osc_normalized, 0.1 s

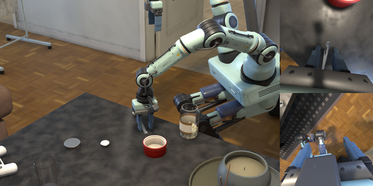R 295 -190 311, 0 0 -100, 0 -100 0, 94. L 465 218 25, 0 0 -100, 100 1 0, 34. Camera 832 1562 931, -22 -85 -47, -96 26 -2

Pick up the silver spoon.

[0.000, 0.000, 0.000, 0.000, 0.000, 0.000, -1.00, 0.000, -0.001, -0.015, 0.000, 0.000, 0.000, 0.27]
